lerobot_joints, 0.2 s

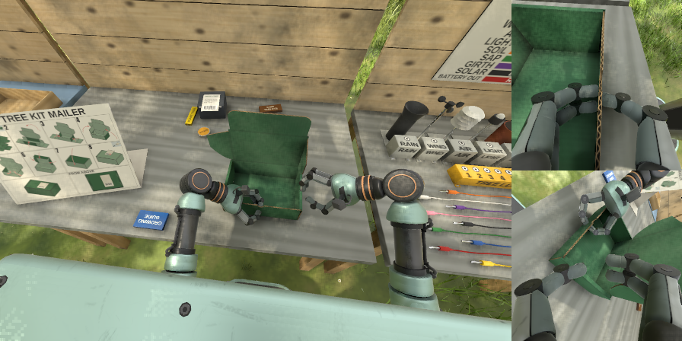R joints -2 14 124 64 -95 -28, 403 -98 142, 15 77 -62, 54 46 71, 24, tips 0 -22 130, 12 19 130, -12 19 130. L joints -7 -8 110 43 -99 9, 380 22 38, 2 -77 -63, -100 -2 -1, 0, tips 0 11 129, 12 -4 129, -12 -5 128. Torso joints 711. Base. Head 7 56. Camera 119 8 661, 55 7 -83, 12 -99 0
{"right_j1.pos": -2.3, "right_j2.pos": 14.0, "right_j3.pos": 124.5, "right_j4.pos": 64.4, "right_j5.pos": -95.0, "right_j6.pos": -27.8, "right_grip.pos": 19, "right_thumb_x.pos": 0.0, "right_thumb_y.pos": -22.0, "right_thumb_z.pos": 130.0, "right_index_x.pos": 11.5, "right_index_y.pos": 19.3, "right_index_z.pos": 130.1, "right_middle_x.pos": -11.5, "right_middle_y.pos": 19.0, "right_middle_z.pos": 130.2, "left_j1.pos": -6.8, "left_j2.pos": -8.2, "left_j3.pos": 110.4, "left_j4.pos": 43.3, "left_j5.pos": -99.4, "left_j6.pos": 8.8, "left_grip.pos": 0, "left_thumb_x.pos": 0.0, "left_thumb_y.pos": 10.6, "left_thumb_z.pos": 129.1, "left_index_x.pos": 11.5, "left_index_y.pos": -4.3, "left_index_z.pos": 129.0, "left_middle_x.pos": -11.5, "left_middle_y.pos": -4.5, "left_middle_z.pos": 127.9, "t1.pos": 711.2, "forward.pos": 0.0, "left.pos": 0.0, "turn_left.pos": 0.0, "pan.pos": 6.9, "tilt.pos": 56.2}

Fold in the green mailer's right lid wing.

{"right_j1.pos": -3.0, "right_j2.pos": 10.3, "right_j3.pos": 124.1, "right_j4.pos": 62.9, "right_j5.pos": -97.8, "right_j6.pos": -13.8, "right_grip.pos": 23, "right_thumb_x.pos": 0.0, "right_thumb_y.pos": -23.3, "right_thumb_z.pos": 129.9, "right_index_x.pos": 11.5, "right_index_y.pos": 22.5, "right_index_z.pos": 130.0, "right_middle_x.pos": -11.5, "right_middle_y.pos": 20.8, "right_middle_z.pos": 130.1, "left_j1.pos": -7.1, "left_j2.pos": -7.2, "left_j3.pos": 107.9, "left_j4.pos": 45.5, "left_j5.pos": -97.5, "left_j6.pos": 7.6, "left_grip.pos": 0, "left_thumb_x.pos": 0.0, "left_thumb_y.pos": -3.3, "left_thumb_z.pos": 119.7, "left_index_x.pos": 11.5, "left_index_y.pos": 5.8, "left_index_z.pos": 123.8, "left_middle_x.pos": -11.5, "left_middle_y.pos": 3.6, "left_middle_z.pos": 123.8, "t1.pos": 710.2, "forward.pos": 0.0, "left.pos": 0.0, "turn_left.pos": 0.0, "pan.pos": 6.8, "tilt.pos": 56.2}
